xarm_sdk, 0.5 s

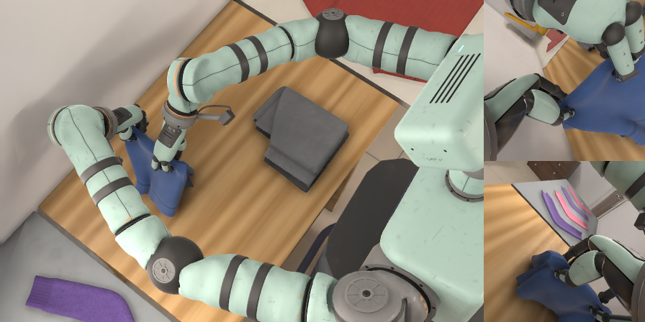R 526 138 134, 0 0 -100, 7 100 0, 2, tips 13 33 103, 17 47 105, 0 47 104. L 624 128 133, 0 0 -100, 7 100 0, 2, tips 13 -33 103, 18 -47 105, 4 -49 105. Base. Camera 187 426 1177, 20 -32 -92, -84 -54 1
right.set_servo_cartesian([525.7, 137.8, 133.8, -179.9, 0.2, 175.8])
right.set_gripper_position(23)
right.move_thumb(12.6, 32.6, 103.0)
right.move_index(17.2, 47.3, 104.6)
right.move_middle(0.5, 47.5, 104.4)
left.set_servo_cartesian([624.4, 127.9, 132.9, 180.0, 0.0, 176.0])
left.set_gripper_position(23)
left.move_thumb(13.2, -32.9, 103.2)
left.move_index(18.0, -46.8, 104.6)
left.move_middle(4.2, -48.6, 104.8)
base.move(0.0, 0.0, 0.0)

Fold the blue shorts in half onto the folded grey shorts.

right.set_servo_cartesian([517.9, 133.6, 158.8, -179.9, 0.1, 176.2])
right.set_gripper_position(0)
right.move_thumb(18.9, 68.1, 80.6)
right.move_index(16.0, 21.7, 89.7)
right.move_middle(4.2, 35.3, 97.9)
left.set_servo_cartesian([617.0, 124.2, 158.3, 180.0, 0.0, 176.4])
left.set_gripper_position(0)
left.move_thumb(18.9, -69.1, 79.9)
left.move_index(16.0, -21.9, 90.4)
left.move_middle(4.3, -34.8, 98.2)
base.move(0.1, -0.2, 0.0)
